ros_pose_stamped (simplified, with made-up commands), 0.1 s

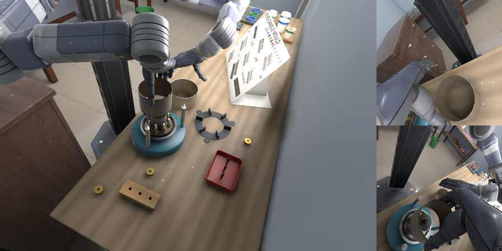R 431 -18 252, 0 -1 -100, -81 58 0, 94, tips 14 -11 123, 21 98 126, 4 98 126, -12 94 122, -27 93 108. L 309 178 139, 0 0 -100, 74 67 0, 96, tips 15 33 110, 21 -126 111, 4 -126 112, -13 -127 108, -30 -122 87. Base. Camera 847 -221 649, -48 41 -77, 55 83 10
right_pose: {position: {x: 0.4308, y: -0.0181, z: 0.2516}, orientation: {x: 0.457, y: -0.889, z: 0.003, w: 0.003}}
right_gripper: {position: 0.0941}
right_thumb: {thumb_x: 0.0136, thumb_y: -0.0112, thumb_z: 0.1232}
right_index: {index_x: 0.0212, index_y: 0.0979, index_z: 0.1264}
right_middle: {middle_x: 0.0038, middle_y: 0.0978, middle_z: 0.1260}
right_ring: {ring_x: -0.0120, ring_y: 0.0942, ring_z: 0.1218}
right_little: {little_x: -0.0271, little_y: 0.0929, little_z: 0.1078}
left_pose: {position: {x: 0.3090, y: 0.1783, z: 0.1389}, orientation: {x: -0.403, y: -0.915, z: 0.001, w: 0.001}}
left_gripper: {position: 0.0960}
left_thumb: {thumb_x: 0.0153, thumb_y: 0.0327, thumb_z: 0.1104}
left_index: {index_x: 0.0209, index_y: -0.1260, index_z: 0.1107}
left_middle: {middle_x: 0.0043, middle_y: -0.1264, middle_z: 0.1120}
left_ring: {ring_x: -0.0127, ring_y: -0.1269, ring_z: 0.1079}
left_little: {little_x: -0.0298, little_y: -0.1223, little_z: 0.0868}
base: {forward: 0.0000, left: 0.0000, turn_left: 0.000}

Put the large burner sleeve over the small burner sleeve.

right_pose: {position: {x: 0.4281, y: -0.0026, z: 0.2381}, orientation: {x: 0.476, y: -0.879, z: -0.002, w: 0.000}}
right_gripper: {position: 0.0787}
right_thumb: {thumb_x: 0.0147, thumb_y: 0.0198, thumb_z: 0.1272}
right_index: {index_x: 0.0202, index_y: 0.0830, index_z: 0.1284}
right_middle: {middle_x: 0.0038, middle_y: 0.0848, middle_z: 0.1260}
right_ring: {ring_x: -0.0122, ring_y: 0.0909, ring_z: 0.1224}
right_little: {little_x: -0.0273, little_y: 0.0946, little_z: 0.1077}
left_pose: {position: {x: 0.3075, y: 0.1810, z: 0.1122}, orientation: {x: -0.439, y: -0.899, z: 0.001, w: 0.001}}
left_thumb: {thumb_x: 0.0152, thumb_y: 0.0329, thumb_z: 0.1108}
left_index: {index_x: 0.0209, index_y: -0.1259, index_z: 0.1113}
left_ring: {ring_x: -0.0129, ring_y: -0.1270, ring_z: 0.1078}
left_little: {little_x: -0.0297, little_y: -0.1224, little_z: 0.0869}
base: {forward: -0.0002, left: 0.0000, turn_left: 0.000}
